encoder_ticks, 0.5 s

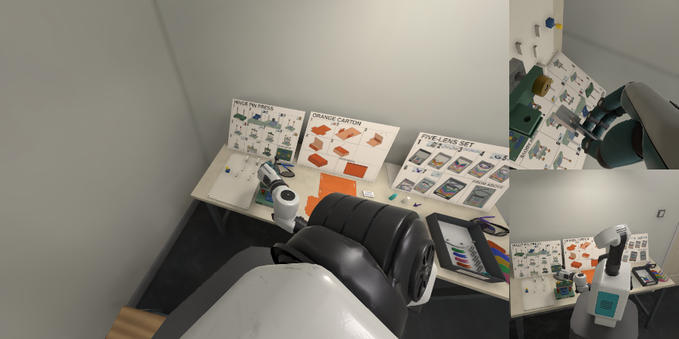R joints -35 27 119 -53 -41 7, 337 -413 209, 38 -86 -35, 92 39 2, 3, tips 15 37 124, 23 56 125, 6 55 125, -10 43 56, -22 42 51. Torso joints 454. Base. Head -41 51. Camera 46 -55 763, 47 -42 -78, -66 -75 0
1655,2355,3408,1443,1586,2132,3,15,37,124,23,56,125,6,55,125,-10,43,56,-22,42,51,454,0,0,2048,1577,2627

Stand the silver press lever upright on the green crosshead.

1538,2505,3401,1325,1598,2291,0,15,59,115,22,47,121,5,43,119,-11,43,56,-21,42,51,454,0,0,2048,1577,2627
